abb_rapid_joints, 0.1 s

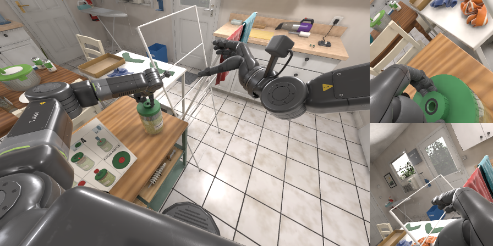R joints 136 24 -132 126 -10 -48 -155, 451 67 531, 25 93 -27, 93 -15 33, 96, tips 15 -12 123, 21 106 124, 4 106 125, -13 107 122, -28 104 102. L joints 77 50 -87 89 47 -95 109, 526 375 212, -1 0 -100, -37 -93 0, 42, tips 15 -20 124, 24 -76 125, 6 -77 125, -10 -40 63, -21 -40 56. Torso joints 396. Base. Camera 65 23 703, 61 19 -77, 29 -96 0
T_ROB_R: MoveAbsJ [135.5,24.2,-131.9,125.8,-9.8,-48.2,-155.2], vmax, fine, tool0;
T_ROB_R: g_MoveTo 96.0;
T_ROB_R: Set_thumb [14.9,-12.0,123.1];
T_ROB_R: Set_index [21.1,105.6,124.2];
T_ROB_R: Set_middle [3.9,106.3,125.3];
T_ROB_R: Set_ring [-12.6,106.7,121.6];
T_ROB_R: Set_little [-28.2,104.4,102.2];
T_ROB_L: MoveAbsJ [77.4,49.7,-87.5,89.4,47.1,-95.3,109.0], vmax, fine, tool0;
T_ROB_L: g_MoveTo 42.0;
T_ROB_L: Set_thumb [14.9,-19.6,124.0];
T_ROB_L: Set_index [23.7,-76.0,124.9];
T_ROB_L: Set_middle [5.6,-77.1,124.5];
T_ROB_L: Set_ring [-10.0,-40.4,62.7];
T_ROB_L: Set_little [-21.1,-39.8,56.4];
Set_torso [396.4];
Set_base [0.0,0.0,0.0];

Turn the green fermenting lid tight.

T_ROB_R: MoveAbsJ [135.5,24.2,-131.9,125.6,-9.7,-48.1,-155.1], vmax, fine, tool0;
T_ROB_L: MoveAbsJ [77.4,58.3,-88.9,97.2,45.1,-77.8,88.5], vmax, fine, tool0;
T_ROB_L: g_MoveTo 26.7;
T_ROB_L: Set_thumb [17.3,-49.4,116.0];
T_ROB_L: Set_index [22.6,-59.3,122.0];
T_ROB_L: Set_middle [6.1,-61.3,120.6];
T_ROB_L: Set_ring [-10.0,-40.4,60.2];
T_ROB_L: Set_little [-21.1,-39.7,54.8];
Set_base [0.0,0.1,0.0];
